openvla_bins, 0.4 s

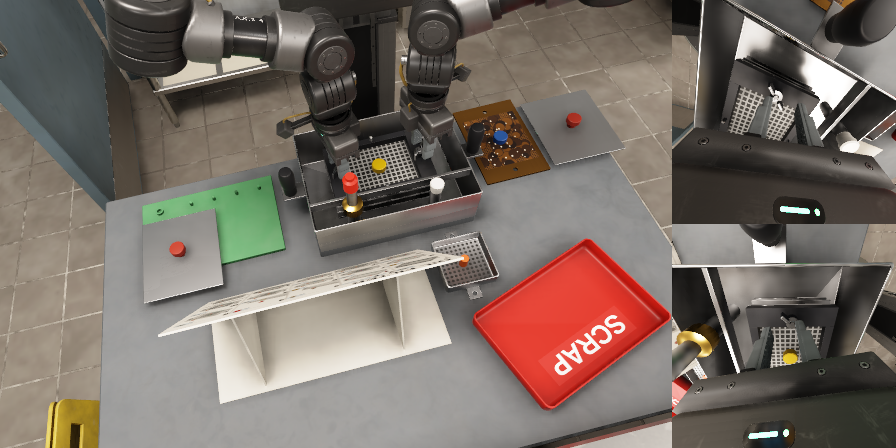R 5 -116 947, 9 50 86, -42 -76 49, 32. L 170 -155 952, 9 50 86, 42 76 -49, 32. Base. Camera 865, -9 -50 -86

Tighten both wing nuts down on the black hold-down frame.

126 121 132 124 103 85 74 126 121 132 124 102 86 74 128 128 128
